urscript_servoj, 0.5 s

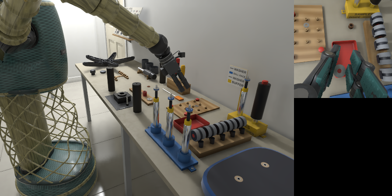R joints 124 40 38 103 80 36 59, 869 -240 219, 54 10 -84, 17 -99 -1, 22. Torso joints 600. Base. Camera 755 -1142 561, -6 91 -42, 100 6 0
servoj([2.1716, 0.6960, 0.6684, 1.8059, 1.3901, 0.6235, 1.0221])
rq_move(204)
set_torso([0.600])
set_base([0.000, 0.000, 0.0000])

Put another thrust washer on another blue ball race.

servoj([2.3226, 0.7895, 0.5943, 1.8948, 1.3415, 0.8347, 1.3354])
rq_move(207)
set_base([0.000, 0.000, 0.0001])
